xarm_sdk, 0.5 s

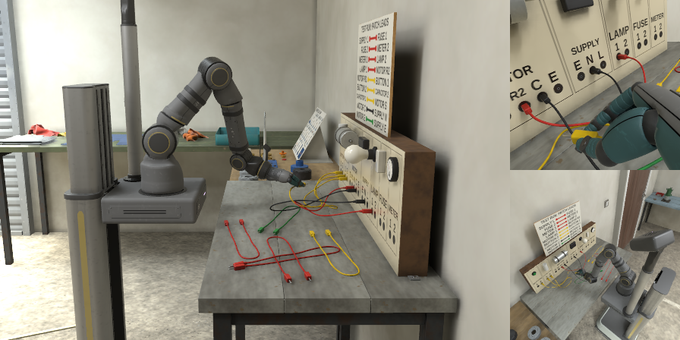R 499 126 94, 75 42 -52, 49 -87 1, 0, tips 14 31 104, 13 49 105, 4 34 54. Base. Camera 372 -1561 499, -1 98 -21, 100 1 0
arm.set_servo_cartesian([498.6, 125.7, 94.0, 179.2, -58.9, 30.1])
arm.set_gripper_position(0)
arm.move_thumb(13.8, 30.8, 104.1)
arm.move_index(13.4, 48.5, 105.4)
arm.move_middle(4.3, 34.2, 54.0)
base.move(0.0, 0.0, 0.0)

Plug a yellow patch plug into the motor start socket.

arm.set_servo_cartesian([559.9, 158.8, 106.0, 180.5, -58.7, -2.9])
arm.move_thumb(17.0, 60.8, 87.3)
arm.move_index(19.7, 18.7, 87.5)
arm.move_middle(4.2, 34.1, 54.0)
base.move(0.0, -0.1, 0.0)
